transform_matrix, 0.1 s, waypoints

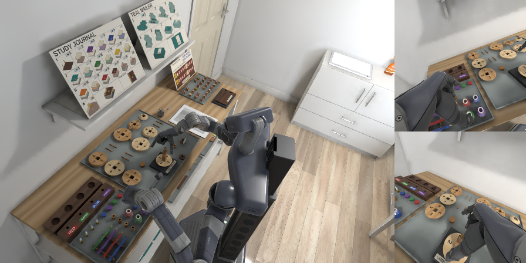R 429 -108 155, 5 42 -91, 100 -9 2, 69, tips 15 -10 123, 15 104 124, 6 43 74, -10 40 66, -21 39 59. L 439 235 208, -8 -34 -94, -98 21 0, 55, tips 15 2 124, 16 -93 127, 6 -44 75, -10 -40 66, -21 -39 59. Base. Camera 206 867 1321, 4 -71 -70, -97 -21 15
right matrix: 0.074 0.996 0.053 0.429 0.904 -0.089 0.418 -0.108 0.421 0.017 -0.907 0.155; gripper: 0.069; thumb: 0.015 -0.010 0.123; index: 0.015 0.104 0.124; middle: 0.006 0.043 0.074; ring: -0.010 0.040 0.066; little: -0.021 0.039 0.059
left matrix: -0.192 -0.978 -0.075 0.439 -0.918 0.206 -0.337 0.235 0.346 0.004 -0.938 0.208; gripper: 0.055; thumb: 0.015 0.002 0.124; index: 0.016 -0.093 0.127; middle: 0.006 -0.044 0.075; ring: -0.010 -0.040 0.066; little: -0.021 -0.039 0.059
base: 0.000 0.000 0.000

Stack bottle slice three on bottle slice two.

right matrix: 0.130 0.988 0.085 0.437 0.886 -0.154 0.437 -0.093 0.445 0.019 -0.896 0.160; middle: 0.006 0.044 0.074
left matrix: -0.164 -0.985 -0.062 0.457 -0.925 0.175 -0.338 0.214 0.343 0.002 -0.939 0.208; thumb: 0.015 -0.001 0.125; index: 0.015 -0.097 0.126; little: -0.021 -0.039 0.060
